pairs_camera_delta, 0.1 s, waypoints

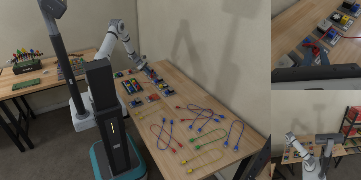R 134 -155 1639, 71 69 17, -38 57 -72, 21. Base. Camera 910, -7 -80 -60

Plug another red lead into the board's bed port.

position x=-7 y=-24 z=-15 rotation rx=+0.0 ry=+0.3 rz=-0.6 grip=-1 | base forward=+0 left=+0 turn_left=+0.0
